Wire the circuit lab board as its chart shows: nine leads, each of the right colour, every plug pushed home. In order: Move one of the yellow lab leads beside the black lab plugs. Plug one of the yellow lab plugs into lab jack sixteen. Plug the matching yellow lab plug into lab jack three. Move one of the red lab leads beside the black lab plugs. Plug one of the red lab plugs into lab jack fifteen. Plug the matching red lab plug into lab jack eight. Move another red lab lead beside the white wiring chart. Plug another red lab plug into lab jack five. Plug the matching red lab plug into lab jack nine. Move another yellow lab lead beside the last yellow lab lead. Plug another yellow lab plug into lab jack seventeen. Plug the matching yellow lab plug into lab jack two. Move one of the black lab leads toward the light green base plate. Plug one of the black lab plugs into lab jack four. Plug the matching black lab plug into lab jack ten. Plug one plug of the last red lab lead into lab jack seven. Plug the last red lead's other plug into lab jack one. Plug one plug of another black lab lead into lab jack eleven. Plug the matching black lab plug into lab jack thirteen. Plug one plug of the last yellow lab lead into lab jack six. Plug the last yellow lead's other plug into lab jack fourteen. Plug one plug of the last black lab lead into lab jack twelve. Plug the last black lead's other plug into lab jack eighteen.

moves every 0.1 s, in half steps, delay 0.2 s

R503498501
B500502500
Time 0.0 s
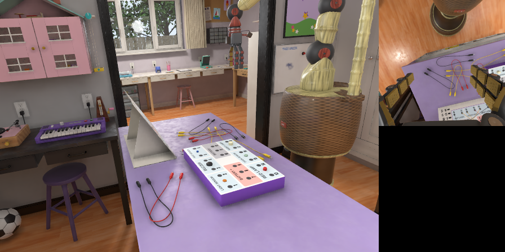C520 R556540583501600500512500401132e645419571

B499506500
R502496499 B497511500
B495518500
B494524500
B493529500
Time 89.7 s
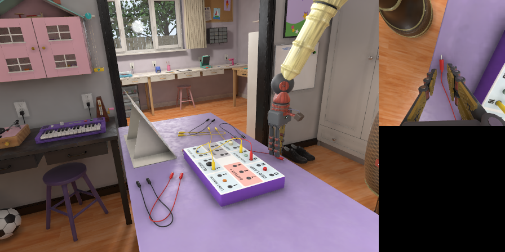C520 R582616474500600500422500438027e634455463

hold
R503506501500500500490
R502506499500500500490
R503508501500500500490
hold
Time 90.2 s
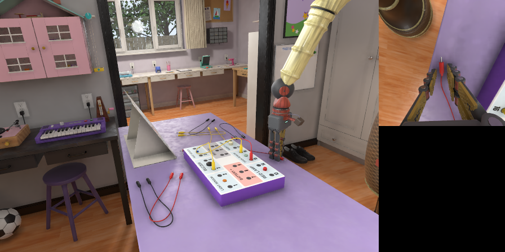C520 R582619473500600500422500438027e632458463

R503508501500500500490
R502506499501498502491
hold
hold
hold
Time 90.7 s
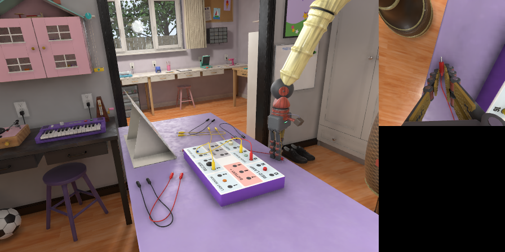C520 R582619473500600500422500437011e631459463

hold
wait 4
R504476500
R504446500
R502414499
R503402498
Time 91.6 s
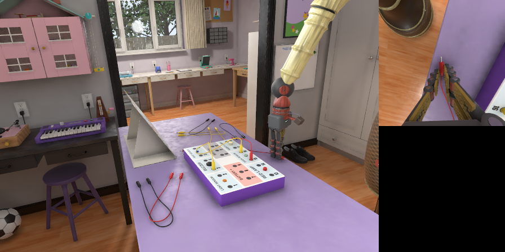C520 R582616473500600500422500437011e632457463

R502396499
R493400504500502500500
R467416519506506503500
R438438537514510508500
R414466551518512511500
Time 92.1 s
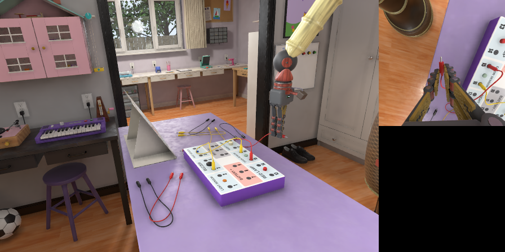C520 R581591474498600501422499438011e646442460

R400486559520514514500
R395496562523514517500
R395496562525514516500
R396494559525514516500
R396494559528514516500
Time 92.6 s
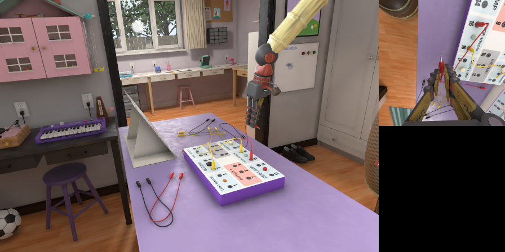C520 R556586489489597519415500447011e641446461

R397496561528514516500
R397496561527514515500e432570502
R398502560527514515500e429580501
R404514554526512513500e429590501
R436550537519508510500
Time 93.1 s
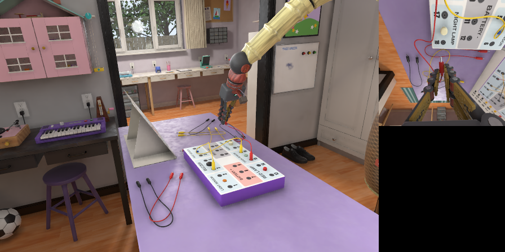C520 R527585505482589543409501460011e626460462

R466574517511504507500
R498586492
R510574473
R514552464
R514534469
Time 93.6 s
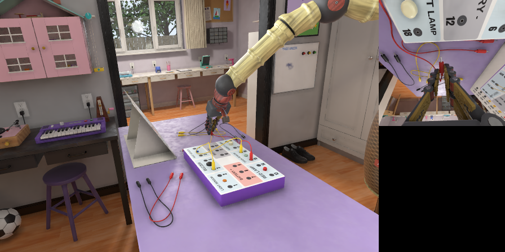C520 R515602511480582553406500465011e613480462

R510516481
hold
hold
hold
R505496497
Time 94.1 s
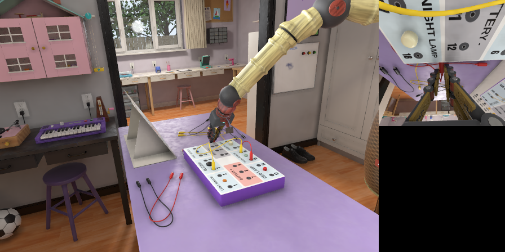C520 R517609506480582554406500465011e612484459

R506492494
R506484490497500499500
R506474487494502497500
R506470487491502496500
R508474486488500495500
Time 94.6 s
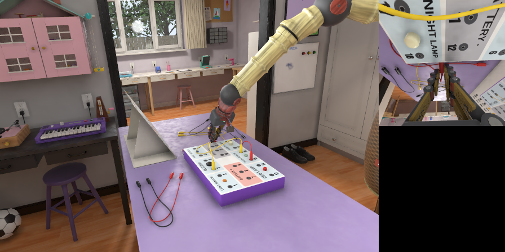C520 R518608505480583552406500465011e612483459

R510478485484500493500
R508480482483500494500
R508482482483500494500
R509486483485500495494
R505490493492500498494
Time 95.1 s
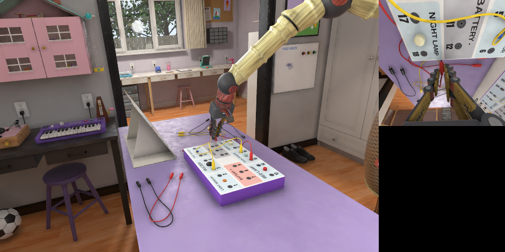C520 R519602501485590541406500465012e614477460

R503488501497500499494
R501466502
R501440502
R502418496
R506414487
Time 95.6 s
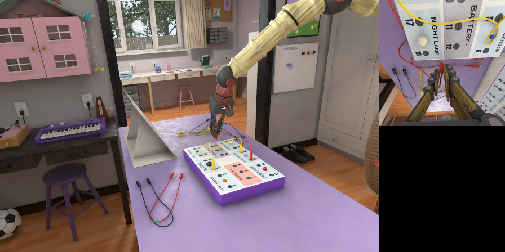C520 R520597500486592536406500465011e615474461

R512426456
R518448423
R522472398
R525488387
R527496386
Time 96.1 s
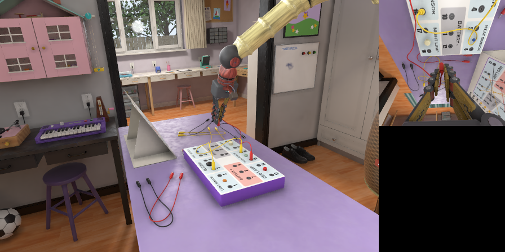C520 R523580488486592537406500465011e622462456

R525494387
R527496386
R527496386
R525496387
R525498389
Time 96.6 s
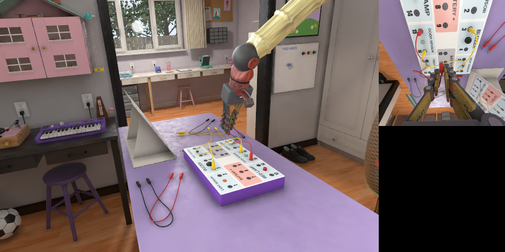C520 R529579458486592537406500465011e626457441

R524514401
R521534419
R513556454497500499500
R505568485
R503564501
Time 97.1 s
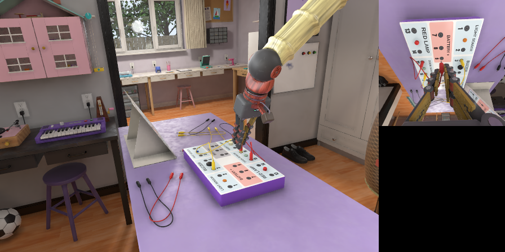C520 R535584431486592538406500465011e628458427

R502548503
R503524501
hold
hold
R502496503
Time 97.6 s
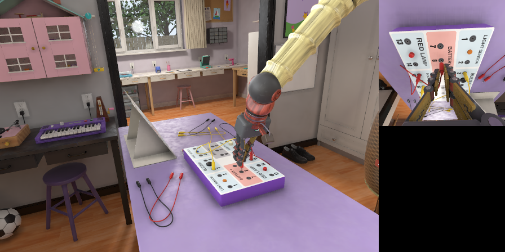C520 R535597430487592537406500465011e623466425

hold
hold
R502496503
R501496506
hold
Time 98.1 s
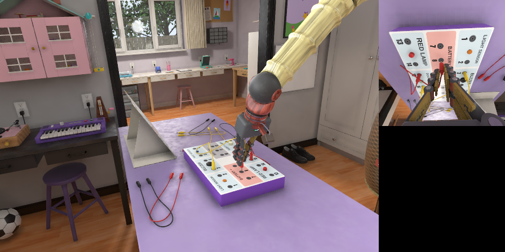C520 R535597431487592537406500465011e623466425

hold
hold
R503500501503500501500
R503504501505500501500
R503508501
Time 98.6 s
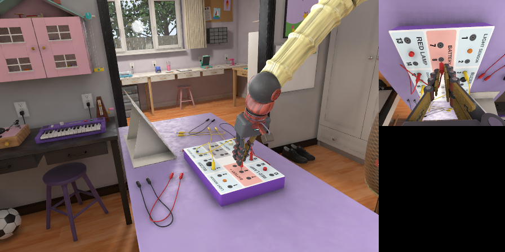C520 R535597431486592537406500465011e623466426

R504506502501500502500
R503506505
R503506505
hold
hold
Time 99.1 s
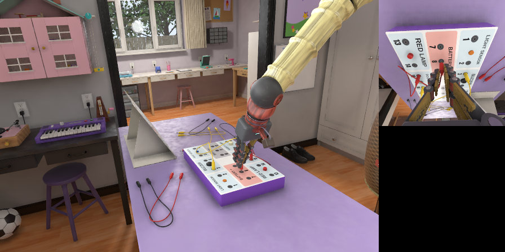C520 R535600431485591539406500465011e623467425

hold
R504508502
R504514502502500499500
R504518502
R504518502
R503520505497500499500
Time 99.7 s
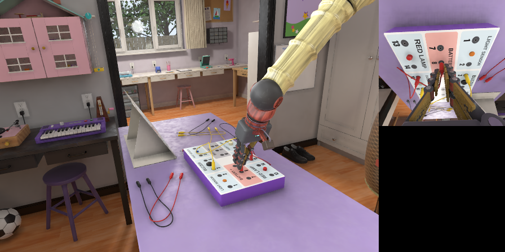C520 R535601431486591539406500465011e622469424

R504522507495500499500
R502514508494500497500
R502514508495500499500
R503508505500500500500
R503502501505500501500
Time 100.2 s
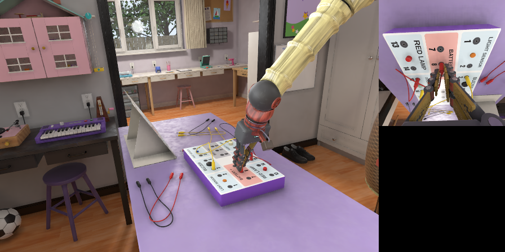C520 R535603431486592536406500465011e621470425

R503502501507500501500
hold
hold
R503502505499500503510
hold
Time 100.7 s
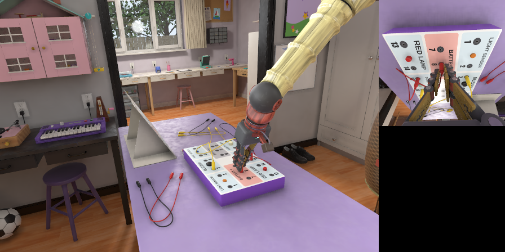C520 R535603431486591539406501465011e621470424

R502502503500500500500
hold
hold
hold
R504490500
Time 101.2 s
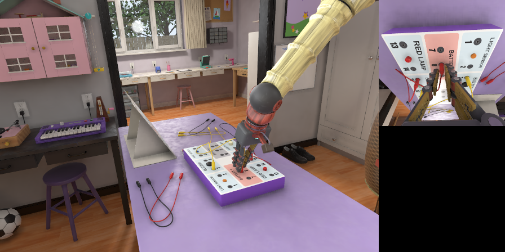C520 R535603431486591539406500465019e621470424

R506474494
R506456487498500501505
R507440484493500499500
R510436485487500494500
R505436493478500490500
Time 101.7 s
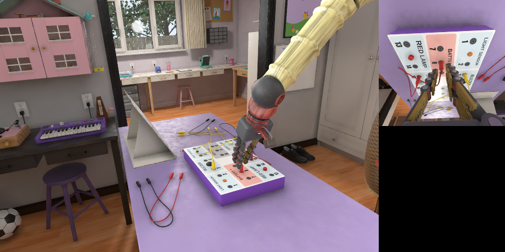C520 R536597429485591538406499465021e623467424

R502442499471500489500
R501456502473500490500
R502468503482500492500
R503482501491502496500
hold
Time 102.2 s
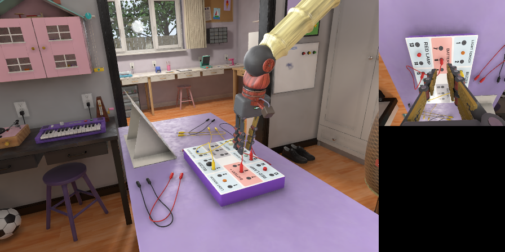C520 R537584427493598519406500465026e628457430

hold
hold
hold
B501496500
B503489500
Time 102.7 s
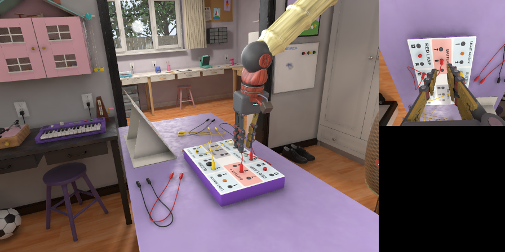C520 R537582427494598517406500465026e628456432

B504480500
B506472500
B508464500
B510457500
B511450499
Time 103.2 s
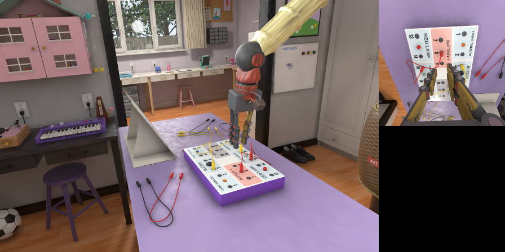C520 R533582436494598517406500466026e625457440

B513444499
B514440500
B515436500
B515433499
B515431499
